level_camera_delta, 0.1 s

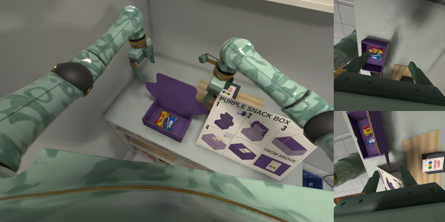R 175 477 359, -11 99 5, 46 1 89, 56. L -98 474 505, 11 99 -5, 47 0 89, 110. Base. Head 8 60. Camera 753, 0 86 50, 100 0 0

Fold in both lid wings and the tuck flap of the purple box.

R499501501 B500500500 E499500
